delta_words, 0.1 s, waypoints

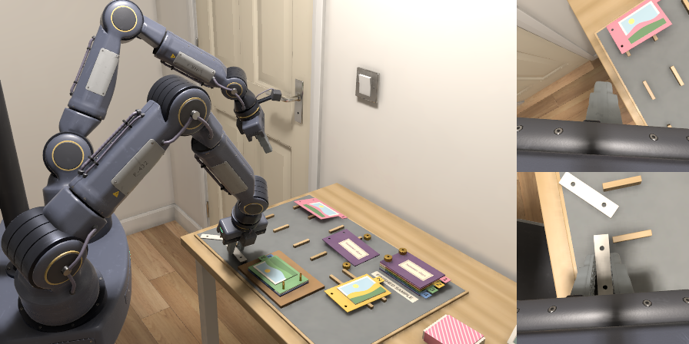R -70 776 1168, -21 89 41, 88 0 47, 18. L 15 613 1422, 38 90 20, -1 21 -98, 0. Base. Camera 805, -1 44 90, 100 2 0

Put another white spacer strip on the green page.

R right 5 up 47 near 8 tipaway 0 close 8 L left 1 away 1 tipaway 0 open 1
